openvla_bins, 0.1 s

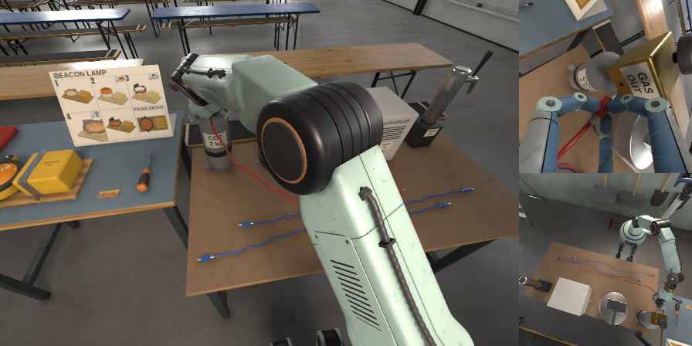R -163 -202 720, -9 0 100, 80 -59 8, 15, tips 0 -17 132, 11 6 132, -14 9 133. Base. Head -10 48. Camera 755, 0 -67 -74

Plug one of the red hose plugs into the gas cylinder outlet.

127 125 131 127 129 130 0 128 128 128 128 128 128 128 128 128 128 128 128 128 128
